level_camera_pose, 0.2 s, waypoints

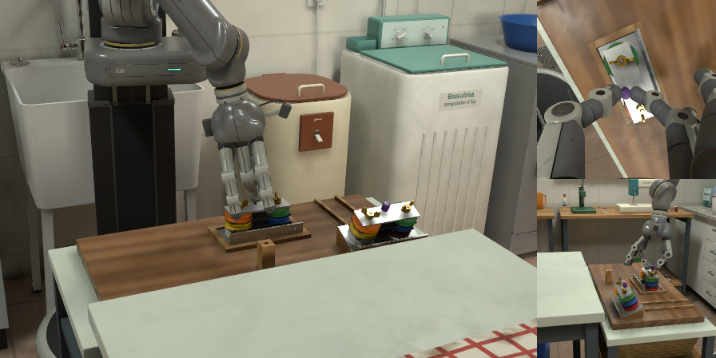R -13 527 1269, 24 97 -7, -2 -6 -100, 9, tips 0 -18 175, 30 94 176, 0 14 177, -30 94 176. Camera 1439, 1 37 93, 100 -3 0
R497632567524597493498494400009t500500500i500500500m500500500r500500500

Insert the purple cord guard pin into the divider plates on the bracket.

R497633567524597493497493400010t500498500m500502500
